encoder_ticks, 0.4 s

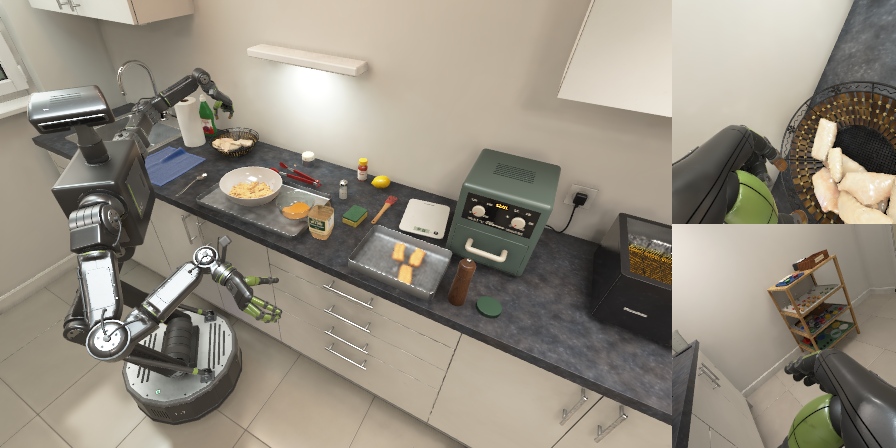R joints 10 61 -20 128 -8 -90 152, 487 -419 110, 90 -4 -43, -4 -100 0, 96, tips 15 -12 123, 21 106 124, 4 106 126, -13 107 121, -27 101 104. L joints 103 92 -82 67 76 -81 -12, 343 724 176, -22 11 -97, -93 -33 17, 30, tips 15 -15 124, 15 -78 125, 6 -43 74, -10 -41 66, -21 -39 59. Torso joints 440. Base. Camera 499 -1098 911, 18 75 -63, 98 -22 1
2158,2736,1825,3508,1962,1028,3775,96,15,-12,123,21,106,124,4,106,126,-13,107,121,-27,101,104,3219,3099,1119,2808,2915,1128,1906,30,15,-15,124,15,-78,125,6,-43,74,-10,-41,66,-21,-39,59,440,0,0,2048

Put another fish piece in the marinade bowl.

2157,2737,1826,3508,1963,1029,3776,96,15,-13,123,21,106,124,4,106,125,-13,106,122,-28,104,102,3200,3084,1104,2618,3079,1181,1770,30,15,-15,124,15,-78,125,6,-43,75,-10,-41,66,-21,-40,59,440,0,0,2048
